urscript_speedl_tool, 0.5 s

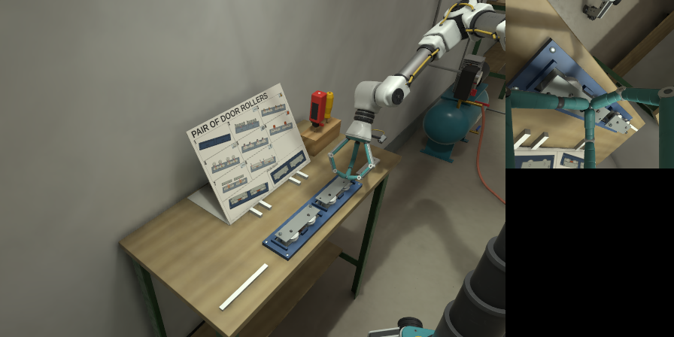R 278 753 924, -26 83 -49, -30 -56 -77, 4, tips 0 -8 167, 7 4 167, -8 4 167. Base. Camera 801, -1 60 80, 100 1 0

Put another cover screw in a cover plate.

speedl(in_tool([-0.037, 0.098, 0.061, -0.29, 0.13, 1.15]), a=5)
rq_move(255)
set_thumb([0.000, 0.000, 0.000])
set_index([0.000, 0.000, 0.000])
set_middle([0.000, 0.000, 0.000])
set_base([0.000, 0.000, 0.000])
